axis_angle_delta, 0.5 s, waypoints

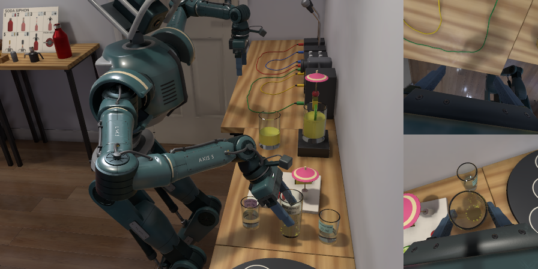R 508 -324 69, 58 -3 -81, -5 -100 1, 73. L 281 390 182, 0 0 -100, 0 -100 0, 110. Base. Camera 531 -1125 742, -24 84 -49, 97 23 -8

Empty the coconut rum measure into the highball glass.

right position: -2.4 0.0 5.5; rotation: 0.01 0.99 0.14 1.5
left position: 0.0 0.0 0.0
base: 0.0 0.0 0.0
